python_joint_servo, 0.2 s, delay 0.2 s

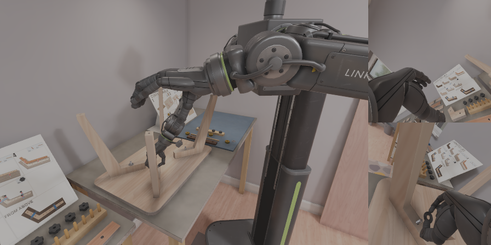R joints 44 17 -87 83 13 -57 68, 474 10 93, -1 0 -100, 96 28 -1, 9, tips 14 23 91, 15 53 92, 6 37 54, -9 35 48, -18 34 44. L joints 110 114 -105 128 91 -30 -5, 418 381 480, 50 -15 -85, -81 26 -52, 67, tips 12 1 105, 17 -79 106, 3 -79 105, -11 -79 102, -23 -80 90. Torso joints 896. Base. Camera 394 726 605, -6 -92 -39, -100 7 -1
right.servo_j([0.773, 0.301, -1.523, 1.440, 0.225, -0.989, 1.195])
right.gripper.move(0.009)
right.move_thumb(0.014, 0.023, 0.091)
right.move_index(0.015, 0.053, 0.092)
right.move_middle(0.006, 0.037, 0.054)
right.move_ring(-0.009, 0.035, 0.048)
right.move_little(-0.018, 0.034, 0.044)
left.servo_j([1.922, 1.990, -1.834, 2.238, 1.583, -0.517, -0.087])
left.gripper.move(0.067)
left.move_thumb(0.012, 0.001, 0.105)
left.move_index(0.017, -0.079, 0.106)
left.move_middle(0.003, -0.079, 0.105)
left.move_ring(-0.011, -0.079, 0.102)
left.move_little(-0.023, -0.080, 0.090)
torso.move(0.896)
base.move(0.000, 0.000, 0.000)

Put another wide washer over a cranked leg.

right.servo_j([0.746, 0.287, -1.528, 1.389, 0.183, -0.945, 1.203])
right.gripper.move(0.000)
right.move_thumb(0.014, 0.028, 0.089)
right.move_index(0.016, 0.048, 0.090)
right.move_middle(0.006, 0.037, 0.055)
left.servo_j([1.922, 1.990, -1.835, 2.237, 1.584, -0.516, -0.088])
